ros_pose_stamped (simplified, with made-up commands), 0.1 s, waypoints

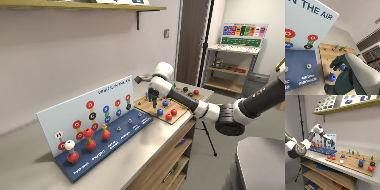R 452 -436 119, 0 0 -100, 46 -89 0, 47, tips 15 16 124, 24 78 125, 6 78 126, -10 40 66, -21 39 59. Base. Camera 280 228 520, 29 -84 -46, -95 -32 -2
pose: {position: {x: 0.4522, y: -0.4360, z: 0.1186}, orientation: {x: -0.972, y: -0.236, z: -0.001, w: 0.001}}
gripper: {position: 0.0473}
thumb: {thumb_x: 0.0153, thumb_y: 0.0158, thumb_z: 0.1244}
index: {index_x: 0.0237, index_y: 0.0780, index_z: 0.1253}
middle: {middle_x: 0.0058, middle_y: 0.0782, middle_z: 0.1256}
ring: {ring_x: -0.0100, ring_y: 0.0405, ring_z: 0.0659}
little: {little_x: -0.0210, little_y: 0.0387, little_z: 0.0594}
base: {forward: 0.0000, left: 0.0000, turn_left: 0.000}

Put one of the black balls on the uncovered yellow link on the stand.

pose: {position: {x: 0.4303, y: -0.4649, z: 0.1148}, orientation: {x: -0.989, y: -0.151, z: -0.001, w: 0.001}}
thumb: {thumb_x: 0.0154, thumb_y: 0.0159, thumb_z: 0.1244}
index: {index_x: 0.0242, index_y: 0.0783, index_z: 0.1252}
middle: {middle_x: 0.0057, middle_y: 0.0781, middle_z: 0.1257}
ring: {ring_x: -0.0101, ring_y: 0.0407, ring_z: 0.0656}
little: {little_x: -0.0207, little_y: 0.0387, little_z: 0.0594}
base: {forward: 0.0003, left: -0.0007, turn_left: 0.000}
